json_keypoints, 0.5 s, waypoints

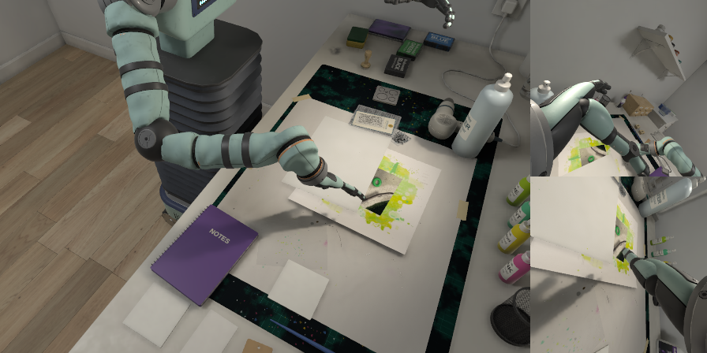R 571 -297 71, 14 -30 -94, 65 75 -14, 23, tips 47 88 62, 23 118 85, 3 129 86. L 585 55 375, -21 -97 -15, -98 21 1, 81, tips 13 31 89, 18 -110 90, 3 -111 91. Camera 689 -777 776, -32 55 -78, 87 49 -1
{"right": {"points": [554.1, -260.9, 184.4, 557.3, -313.5, 74.4, 585.4, -281.3, 68.3], "thumb": [47.0, 87.5, 62.0], "index": [22.6, 117.8, 84.9], "middle": [3.2, 128.7, 85.7]}, "left": {"points": [610.2, 170.5, 392.5, 535.9, 65.2, 375.0, 634.2, 43.9, 374.1], "thumb": [12.6, 31.2, 89.0], "index": [17.8, -110.1, 89.6], "middle": [3.3, -110.8, 90.6]}}

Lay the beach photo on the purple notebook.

{"right": {"points": [579.5, -195.1, 160.5, 569.1, -228.4, 43.6, 602.8, -201.0, 40.9], "thumb": [46.9, 87.7, 62.0], "index": [22.9, 120.0, 81.7], "middle": [3.2, 128.8, 85.5]}, "left": {"points": [610.1, 171.0, 392.5, 535.7, 65.7, 375.0, 634.1, 44.5, 374.1], "thumb": [12.7, 31.2, 89.1], "index": [17.8, -110.6, 89.8], "middle": [3.3, -110.7, 90.3]}}
